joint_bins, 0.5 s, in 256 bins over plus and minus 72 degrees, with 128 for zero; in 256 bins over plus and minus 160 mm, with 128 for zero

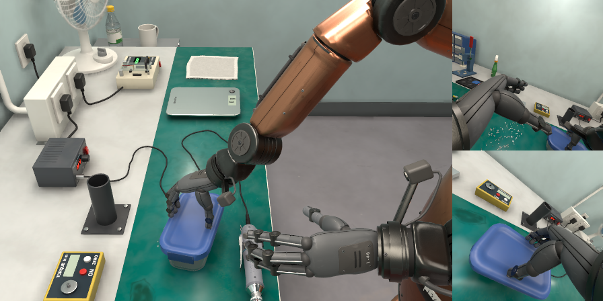R joints -25 65 -27 90 70 -12 -34, 620 -89 80, 9 12 -99, 92 -39 3, 66, tips 13 0 105, 17 78 105, 4 78 105, -11 79 102. L joints 5 26 -4 145 -19 -67 57, 479 129 289, 60 -73 -33, -79 -60 -12, 81, tips 13 10 103, 18 -89 104, 3 -89 105, -11 -90 102. Torso joints 116. Camera 547 502 681, 0 -80 -60, -100 -1 0

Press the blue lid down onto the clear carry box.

128 129 128 126 128 129 128 204 128 129 128 128 128 128 128 128 128 128 128 128 128 128 128 128 128 128 128 255 128 128 128 128 128 128 128 128 128 128 128 128 128
